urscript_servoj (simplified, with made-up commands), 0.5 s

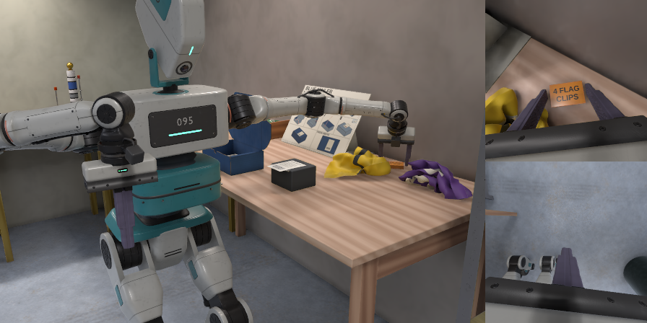R joints 109 57 -93 105 -77 100 -124, 436 -281 143, 0 0 -100, -13 -99 0, 0. L joints 124 93 -130 44 -117 80 -96, 165 889 24, -31 40 -86, 79 61 0, 85. Torso joints 239. Base. Camera 1220 -525 536, -80 53 -29, 56 83 -2
right: servoj([1.9097, 0.9888, -1.6257, 1.8256, -1.3361, 1.7446, -2.1601])
right: rq_move(255)
left: servoj([2.1568, 1.6166, -2.2639, 0.7766, -2.0401, 1.4017, -1.6754])
left: rq_move(86)
set_torso([0.239])
set_base([0.000, 0.000, 0.0000])

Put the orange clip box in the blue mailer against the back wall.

left: servoj([2.1457, 1.6181, -2.2752, 0.7757, -2.0187, 1.3819, -1.6726])
left: rq_move(92)
